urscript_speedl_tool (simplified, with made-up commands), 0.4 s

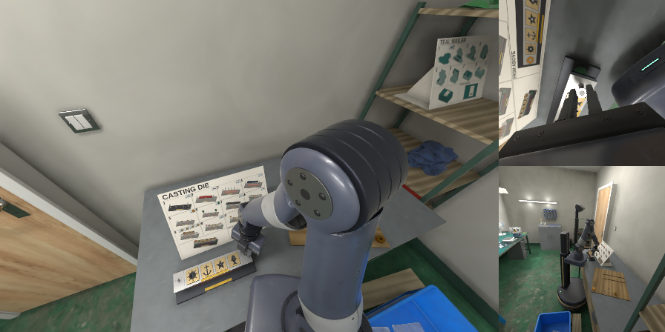R -12 656 210, -9 98 -15, 85 0 -53, 19. Base. Head 9 45. Camera 765, 0 71 71, 100 0 0

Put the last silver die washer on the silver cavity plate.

speedl(in_tool([-0.002, 0.000, 0.009, 0.00, 0.02, 0.00]), a=5)
rq_move(217)
set_base([0.000, 0.000, 0.000])
set_head([0.00, 0.00])
